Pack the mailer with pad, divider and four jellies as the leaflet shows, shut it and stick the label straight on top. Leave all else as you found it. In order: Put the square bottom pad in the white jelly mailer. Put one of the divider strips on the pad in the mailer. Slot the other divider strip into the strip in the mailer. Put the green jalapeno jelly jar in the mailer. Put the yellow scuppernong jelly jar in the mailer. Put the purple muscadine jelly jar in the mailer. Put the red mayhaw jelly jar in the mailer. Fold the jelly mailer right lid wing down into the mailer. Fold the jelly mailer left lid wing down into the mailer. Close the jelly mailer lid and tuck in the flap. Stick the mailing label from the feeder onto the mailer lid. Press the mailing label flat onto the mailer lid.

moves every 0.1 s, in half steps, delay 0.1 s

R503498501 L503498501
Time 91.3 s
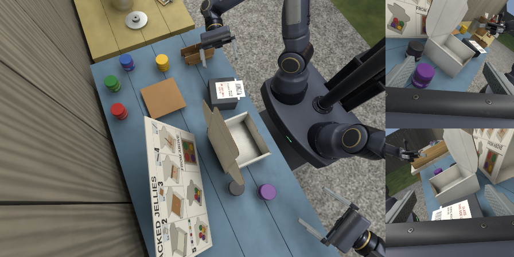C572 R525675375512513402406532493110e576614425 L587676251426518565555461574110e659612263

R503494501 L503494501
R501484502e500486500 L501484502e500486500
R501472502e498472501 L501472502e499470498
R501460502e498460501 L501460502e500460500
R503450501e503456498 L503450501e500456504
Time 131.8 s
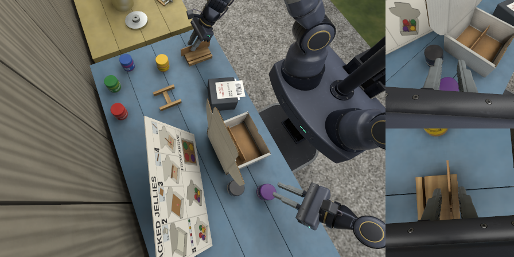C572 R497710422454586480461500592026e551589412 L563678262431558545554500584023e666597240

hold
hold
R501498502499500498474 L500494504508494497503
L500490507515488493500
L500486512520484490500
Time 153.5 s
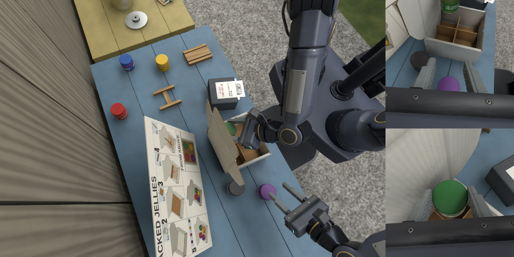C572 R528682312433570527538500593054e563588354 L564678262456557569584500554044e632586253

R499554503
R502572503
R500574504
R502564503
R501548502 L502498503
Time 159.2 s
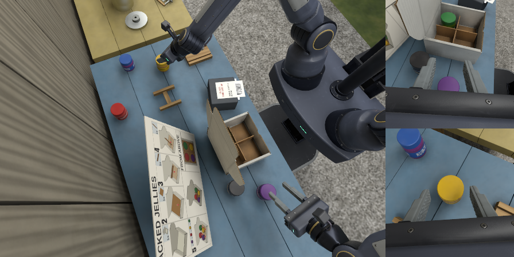C572 R468694401448577537558500582062e547590399 L564678262456557569584500554044e632586253

R488532510
R483542514501500502500
R483544514
R486534511
R491526508
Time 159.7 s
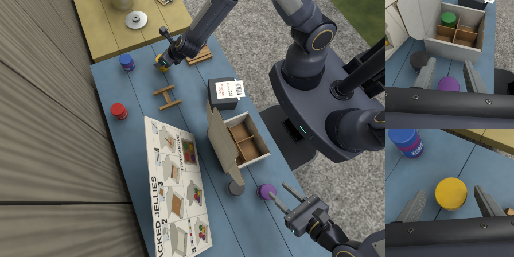C572 R464705404448577537558500582077e540597397 L564678262456557569584500554044e632586253

R496512505
hold
hold
hold
R502500499500500500460 L517492501497492495534
R502500499500500500460 L536484501491486489500
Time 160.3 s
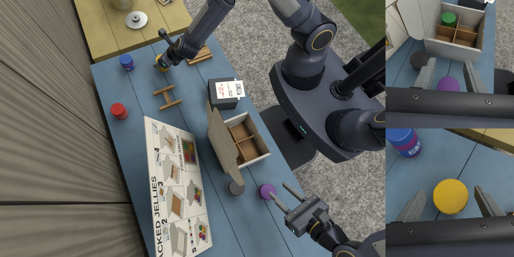C572 R463706404447577537558500582077e539598397 L564678262455558568584500555044e634584254

R503498501500500500460 L552476500488480484500
R503494501 L561472499485476481500
R501478502 L567470500484474479500
R501458502500500500460 L561476499483474480500
R502430499500500500460 L540490496482476479500
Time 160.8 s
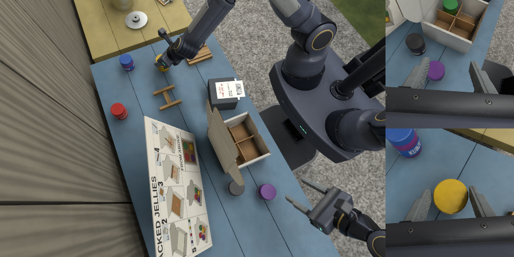C572 R463704405448577537558500582055e541596398 L579671262453573550570495571077e654574270

R505408497501500502490 L510508494479480478500
R517404482501500502490 L469534489479484478500
R536414463500498500490 L442556487478488481500
R555446441500496500500 L439574489483492485500
R571476429500494500500 L453578497487496491500
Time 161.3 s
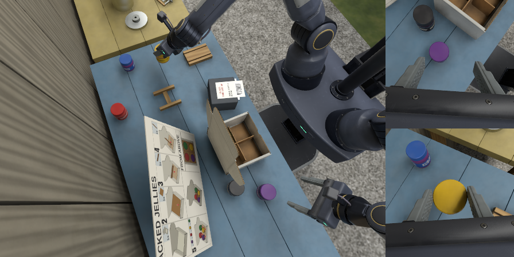C572 R468682399447577536557500582055e555584401 L574679260462588528557498582078e645575268

R576492423500494500500 L472566501492498495500
R580496421500494500500 L488548503
R580500421500494500500 L498526501
R580500421500494500500
R577500420500494500500
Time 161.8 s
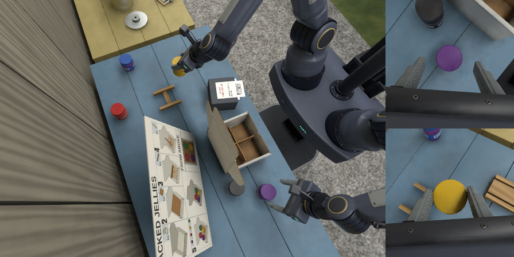C572 R489680378445576533552500586055e561580397 L568693260465591523556500583078e635579263

R579500419500494500500
R577500420500494500500
R578500422500494500500
R580500421500494500500
R576500423500494500500
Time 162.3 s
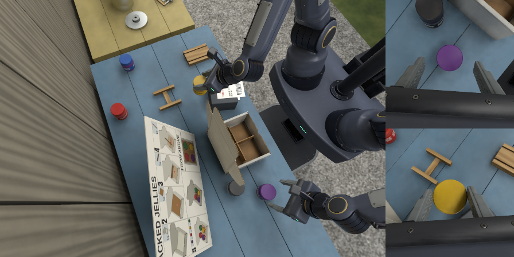C572 R510681356443576530547500588055e563579387 L568693260465591523556500583078e635579263

R577500420500494500500
R575500421500494500500
R577500420500494500500e501510442
R576500423500494500500
R572500428499494498500
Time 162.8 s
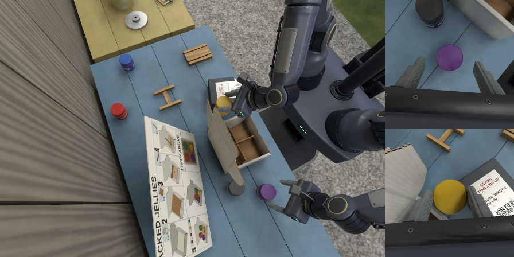C572 R530681334441576527542500591055e564581371 L568693260465591523556500583078e635579263

R569500430
R554500447500496500500
R535498466
R516498485
hold
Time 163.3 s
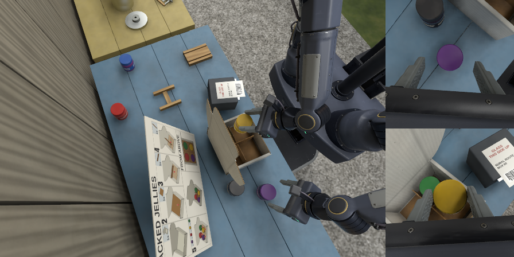C572 R544681319441576525538500592055e567583360 L568693259465591524556500583078e635579263

hold
hold
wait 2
R500498504
hold
R500498504
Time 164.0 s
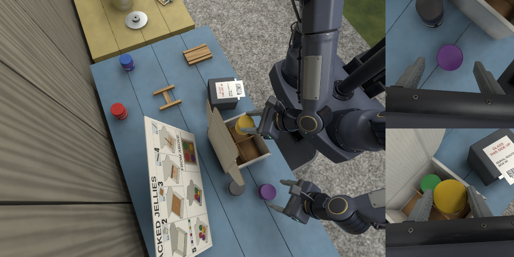C572 R545681319441577525538500592055e567583360 L568693259465591524556500583078e635579263

hold
hold
R504518502498498501500 L496518505
R506542501 L489538509
R503562501 L488548510
R503572501 L488548510
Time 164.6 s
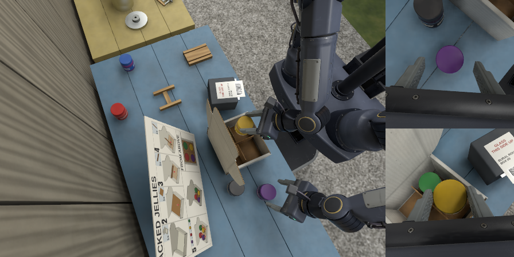C572 R545688319440576524538500593055e566586355 L567698260465591524556500583078e629582260

R504566502 L490542511
R502550503 L493530507
R502534503 L496514505
R501524502
R501510502
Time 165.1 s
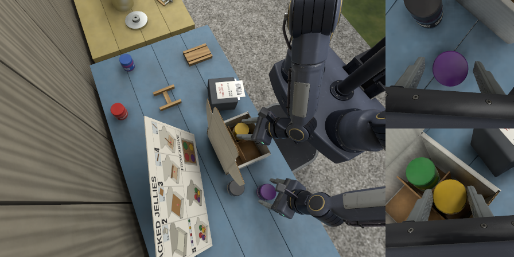C572 R545702319440576524538500593055e564593346 L564707262465591524556500583078e624586256

hold
R501498502
hold
R501500502500500500510 L501498502500500500460
R501498502500500500508 L501498502500500500460
L501498502500500500460
L501498502500500500460
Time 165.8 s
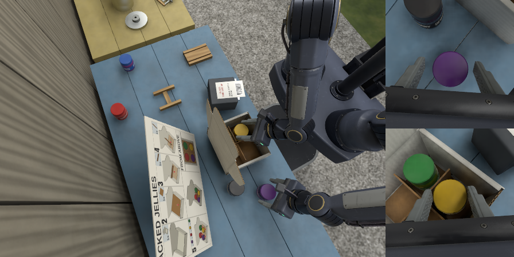C572 R545703319440577524538500593064e564593346 L564707262465591524556500583066e624586256

L501498502500500500460
L501498502498500501490
L501498502498500501490
L501500502500500500490
R500496504 L501496502
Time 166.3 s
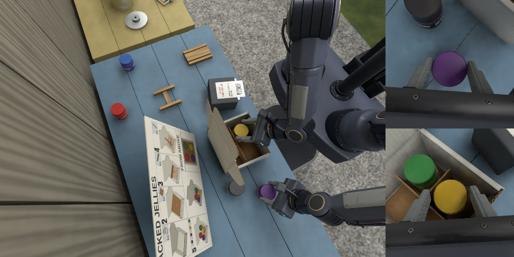C572 R545703319440577524538500593063e564593345 L565707262465591523556500583055e624586256

R499482503 L501480502
R499464503 L502460503
R498442508500498500500 L502432503
R492432517502496499500 L500410507
R472452542505490497500 L493406523500496500500
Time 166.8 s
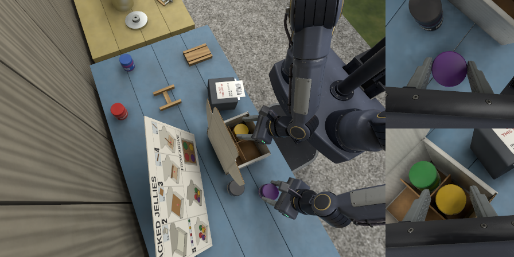C572 R544694320440577524537500593063e565587354 L565696262465591524556500583055e632579264

R452478566510482496500 L486414545500494500500
R440496584512476497500 L478442573500490500500
R437502588512474497500e477486579 L474474593500486500500
R437504588511474495500 L469492600500486500500
R436504586511476495500 L469498603500486500500
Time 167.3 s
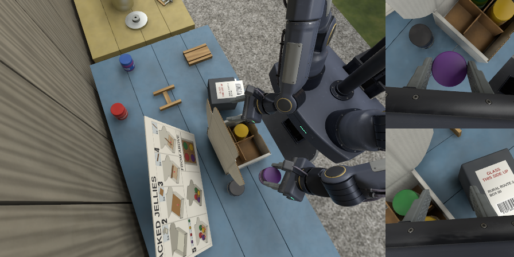C572 R530690339439577519518490598063e561581376 L559681279463591520548500588055e636573276

R433500581511476498500 L473500598500486500500
R425496576507476500500 L476500589501486502500
R415492564501480502500 L480498570501490502500
R406486550495484503500 L488498548500494500500
R403478531490488506500 L495498522500496500500
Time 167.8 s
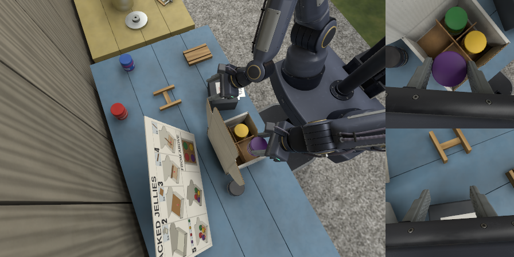C572 R509690359437577510497484599063e561579394 L552682302461591516538500592055e629572288

R400474514485490510500
R397468499480494510500
R394466490476496511500
R397468483474496512500
R394472480477494512500
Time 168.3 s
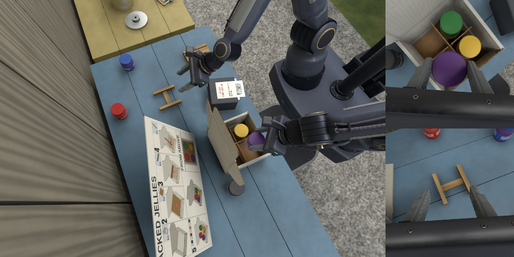C572 R481683361430572493490500600063e558582400 L552682303461591515537500593055e629572289

R393480474483488514500
R393490471489482512500
R393498471493478512500
R397506469499474513500
R400514466504470514500
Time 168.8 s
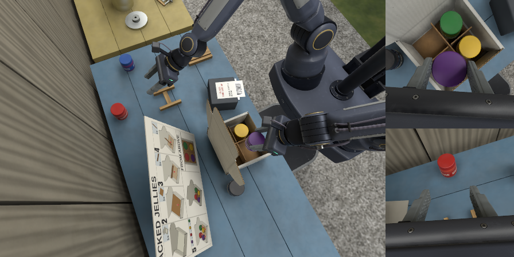C572 R451680355426563475474509596063e543594400 L552682303461591515537500593055e629572289

R403522467506468513500
R413538468506472510500
R427550471505478508500
R456548476502488506500
R479542485
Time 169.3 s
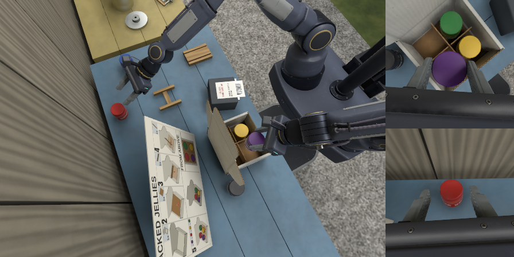C572 R428691348429558461451500587063e529614398 L552682303461591515537500593055e629572289

R494522490
R500506493498500501500
hold
hold
hold
